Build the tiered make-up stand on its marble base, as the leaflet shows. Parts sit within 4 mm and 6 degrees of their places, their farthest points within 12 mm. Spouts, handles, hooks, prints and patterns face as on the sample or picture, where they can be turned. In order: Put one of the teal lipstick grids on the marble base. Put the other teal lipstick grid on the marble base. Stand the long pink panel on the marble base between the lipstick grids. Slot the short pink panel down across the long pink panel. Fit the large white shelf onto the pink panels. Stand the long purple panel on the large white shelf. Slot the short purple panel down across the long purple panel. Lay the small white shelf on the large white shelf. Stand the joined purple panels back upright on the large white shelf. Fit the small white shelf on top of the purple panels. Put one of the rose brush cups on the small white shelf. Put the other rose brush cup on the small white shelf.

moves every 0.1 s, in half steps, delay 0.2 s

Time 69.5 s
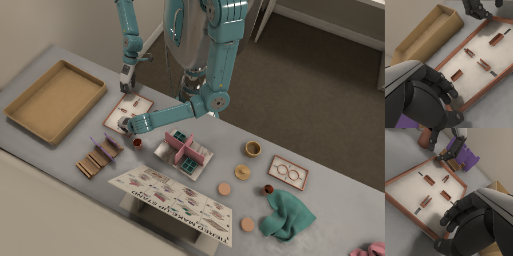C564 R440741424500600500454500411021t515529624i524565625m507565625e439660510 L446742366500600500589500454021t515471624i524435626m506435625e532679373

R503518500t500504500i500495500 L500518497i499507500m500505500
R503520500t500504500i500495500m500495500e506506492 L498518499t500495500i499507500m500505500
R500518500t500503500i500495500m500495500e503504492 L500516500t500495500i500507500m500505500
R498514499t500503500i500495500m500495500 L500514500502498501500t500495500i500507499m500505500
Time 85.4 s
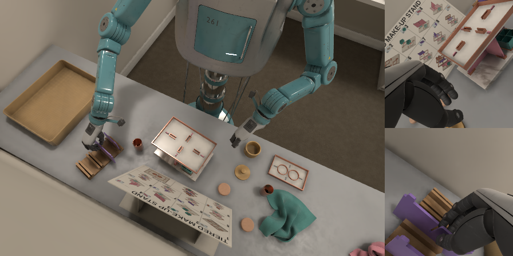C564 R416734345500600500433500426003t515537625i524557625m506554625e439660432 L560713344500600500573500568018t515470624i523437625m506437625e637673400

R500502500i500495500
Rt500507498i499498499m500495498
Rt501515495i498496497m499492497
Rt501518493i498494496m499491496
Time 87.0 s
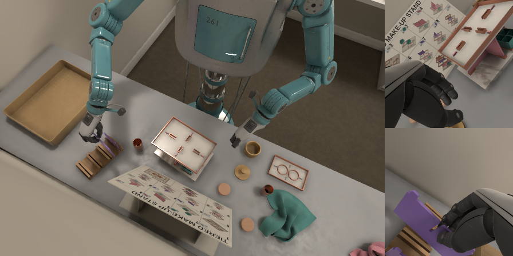C564 R422712345500600499434499425000t515539624i524554625m506553625e432655436 L560713343500600500573500568018t515470624i523437625m506437625e637673400

R605456495501496498500e514506475
R609470496501496498500e523514470
R612478496500494500500
R612484496500494500500
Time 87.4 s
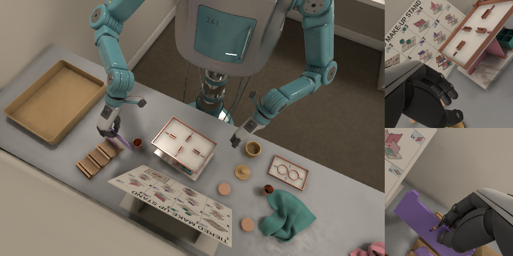C564 R443700345500600500437500423000t515539624i524554625m506553625e432654434 L560713343500600500573500568018t515470624i523437625m506437625e637673400

R614486497
R612486499501496498500
R612488499503494500500t500515495i499494498m500491496e553516455
R612492496e557512453
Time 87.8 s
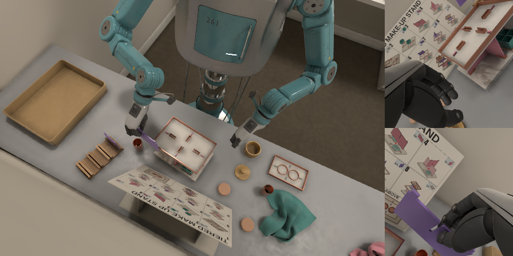C564 R467696345500600500439500421000t515539624i524554625m506553625e441659427 L560713343500600500573500568018t515470624i523437625m506437625e637673400

R612496496500496500500e564514454
R608506498e567516463
R598518498500496500500e565516472
R564534499e544514489
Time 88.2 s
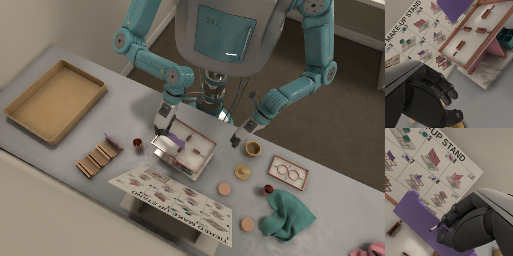C564 R491695345500600500442500419000t515539624i524554625m507553626e453663417 L560713343500600500573500568018t515470624i523437625m506437625e637673400

R527542501
R506528499
hold
hold
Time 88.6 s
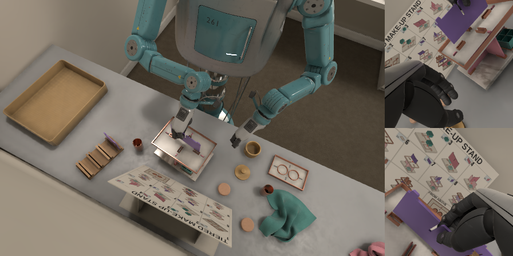C564 R503702345500600500443500418000t516539624i524554625m507553626e463666414 L560713343500600500573500568018t515470624i523437625m506437625e637673400

hold
R498502499499494502500
R495506496499490504500
R497504498500492503500t501515494m498490494
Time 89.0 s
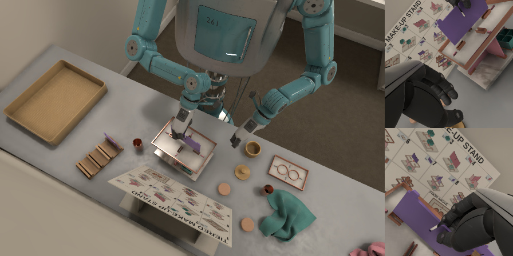C564 R503703344499600500444500417000t516539624i524554625m507553626e463666414 L560713343500600500573500568018t515470624i523437625m506437625e637673400

hold
R500500500
hold
hold
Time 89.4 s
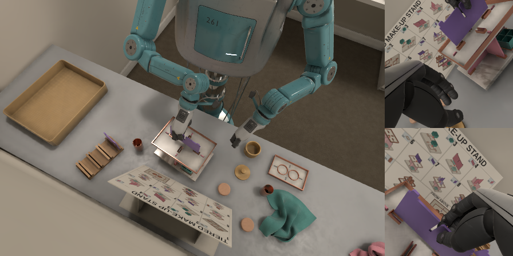C564 R502703344498600500447499415000t516539624i524554625m507552625e463666415 L560713343500600500573500568018t515470624i523437625m506437625e637673400

R500502500498496499500
R500506500497494498500
R499508502497496498500
R499510502
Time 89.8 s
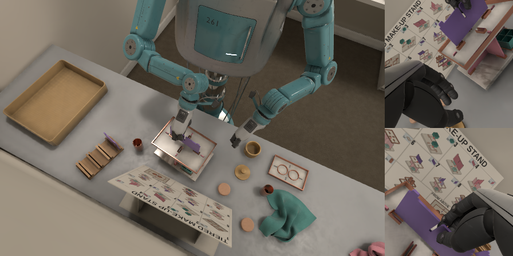C564 R502704344499600499449499414000t516539624i524554625m507552625e462666416 L560713343500600500573500568018t515470624i523437625m506437625e637673400

R500512500
R500512500
R500512500
R500516500
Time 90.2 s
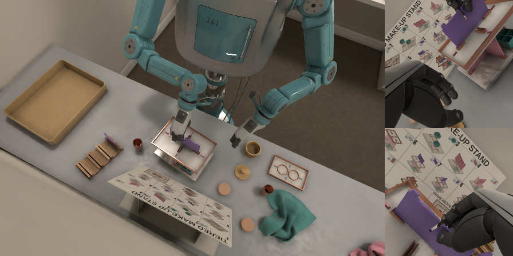C564 R502706344500600498450498414000t516539624i524554625m507552625e461667417 L560713343500600500573500568018t515470624i523437625m506437625e637673400

R500514500
hold
hold
Ri498495498
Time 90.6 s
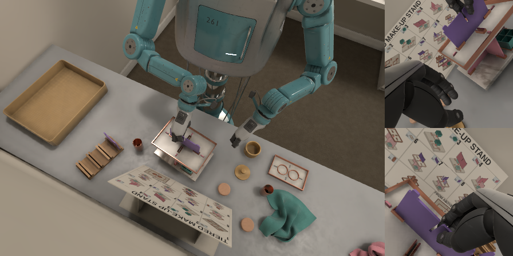C564 R502707344500600498450498414000t516539624i524554625m507552625e461667417 L560713344500600500573500568018t515470624i523437625m506437625e637673400

hold
Rt500510497i499497499m499494497
Rt500502500i500499500m500499500
R500506500t500499500i501501500m500501500
Rt500499500i501501500m500501500
Rt500498500i500502500m500502500
Ri500503500m500503500
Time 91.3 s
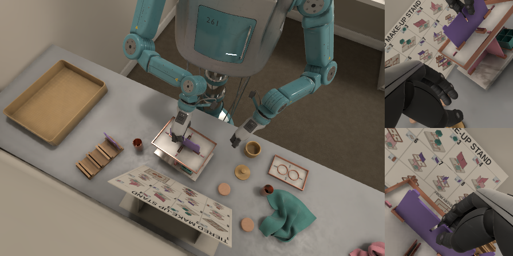C564 R502708344500600498450498414001t516537625i524555625m507553625e462667417 L560713343500600500573500568018t515470624i523437625m506437625e637673400

Rt500493500i500507500m500509500
Ri500508500m500509500
Rm500507500
hold
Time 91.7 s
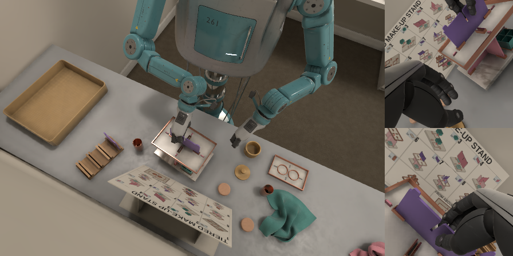C564 R502708344500600498450498414014t515532625i524561625m507561625e462667417 L560713343500600500573500568018t515470624i523437625m506437625e637673400

R500492500t500498499i500502500m500503500
R500472500t500497500i500502500
R494448501m500502500
R480428502e479478484
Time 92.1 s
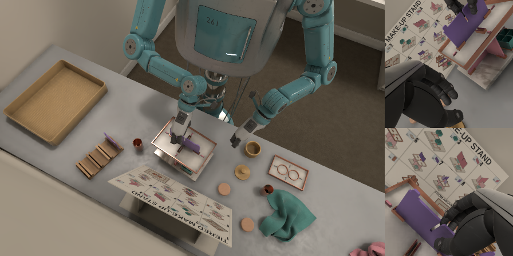C564 R502705344500600498450498414021t515529624i524565625m507565625e461667417 L560713343500600500573500568018t515470624i523437625m506437625e637673400

R461426505500504500500e467474490
R431448507500506500500e451478510
R406478510503506500500e439484533
R395502512503506500500e436488546
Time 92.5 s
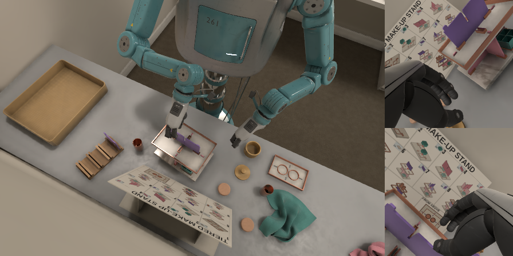C564 R494692345500600498448498415023t515527625i524566625m507566625e454662416 L560713343500600500573500568018t515470624i523437625m506437625e637673400

R395518515500506500500e439488552
R396526513500508500500
R397530511500508500500
R397532511500510500500 L500500500
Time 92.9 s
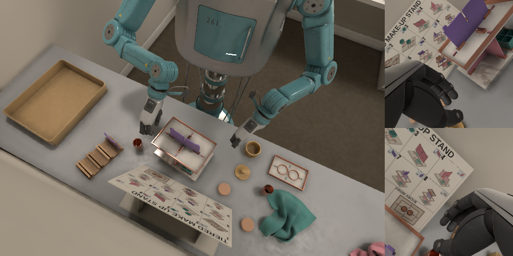C564 R471694347500600499444499417023t515527625i524566625m507566625e441660426 L560713343500600500573500568018t515470624i523437625m506437625e637673400

R399536513502510501500
R402538512502508501500
R405542512500508500500e472484536
R407552512500508500500e478486531
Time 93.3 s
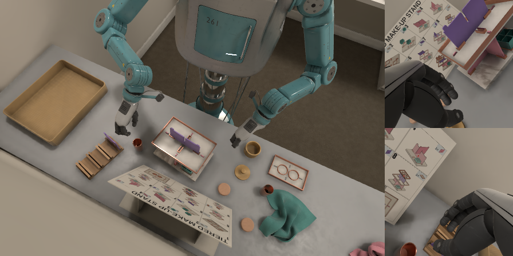C564 R452701349500600500439499421023t515527625i524566625m507566625e435658434 L560713343500600500573500568018t515470624i523437625m506437625e637673400

R414560509500506500500
R431570507500506500500
R449574506
R474564505
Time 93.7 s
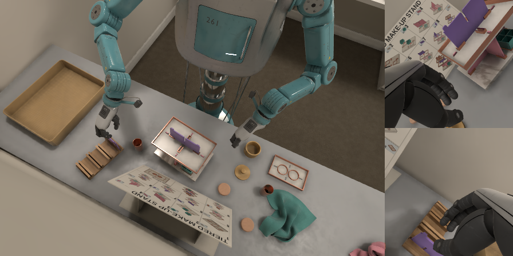C564 R431715351500600500435500424023t515527625i524566625m507566625e431656441 L560713343500600500573500568018t515470624i523437625m506437625e637673400

R490546503500502500500
R500524500
hold
hold
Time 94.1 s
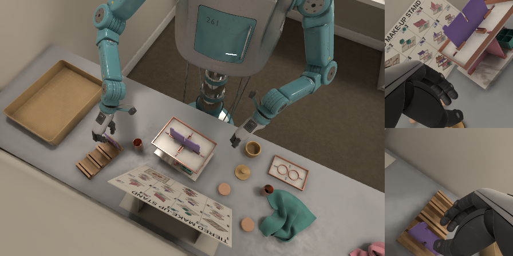C564 R427725352500600500434501425024t515527625i524566625m507566625e433658441 L560713343500600500573500568018t515470624i523437625m506437625e637673400

R502508501t500502500i500499500
R502518501499500502500t500506500i500496500m500496500
R500524500t500506500
R500524500t500506500i500495500m500496500
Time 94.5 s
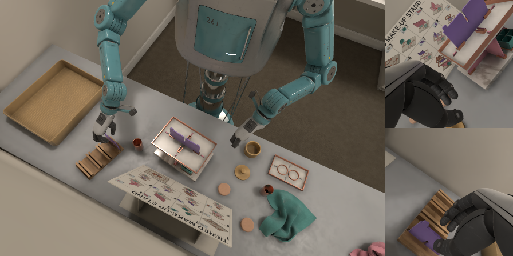C564 R428727352500600500433500425021t515529625i524565625m507565625e434659441 L560713343500600500573500568018t515470624i523437625m506437625e637673400

R500522500t500505500i500495500m500495500
R500518500t500505500i500495500
R500510500t500505500i500495500m500495500
Rt500505500i500495500m500495500
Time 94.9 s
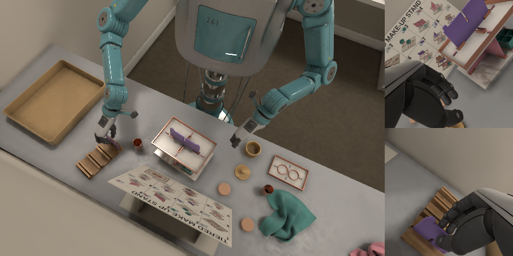C564 R428731352500600500433500425009t515535625i524559625m507560625e436661440 L560713343500600500573500568018t515470624i523437625m506437625e637673400

Rt500505500i500495500m500495500
Rt500502500i499497500m500495500
R500500500t500505498i499498499m500499499
Rt501510496i499496498m499498498
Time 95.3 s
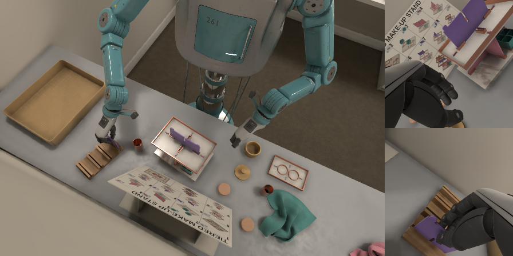C564 R428732352500600500433499425001t515539625i525555626m507555626e436661440 L560713343500600500573500568018t515470624i523437625m506437625e637673400

Rt501515494i499494497m499496497
Rt501515494m499494497
Rt501514495
hold
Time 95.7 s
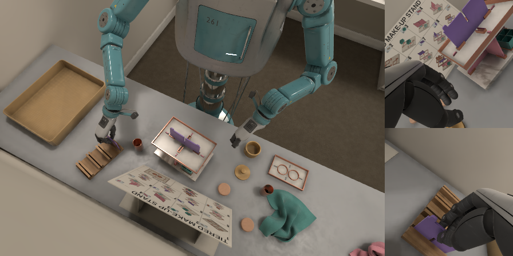C564 R428732352500600500433499425000t515541624i525555625m506555625e436661440 L560713343500600500573500568018t515470624i523437625m506437625e637673400

hold
R500482500
R500464500
R500450500500496500500
R504442498500488500500e471472511
